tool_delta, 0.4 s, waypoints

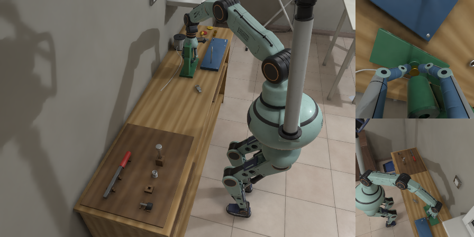R 56 962 1509, -4 99 -15, -23 -15 -96, 18, tips 0 -17 146, 15 8 145, -14 8 145. Base. Camera 1018, -1 70 72, 100 2 0

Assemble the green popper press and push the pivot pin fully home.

R500498510500500500484t500507497i494496497m506497497 B500500500
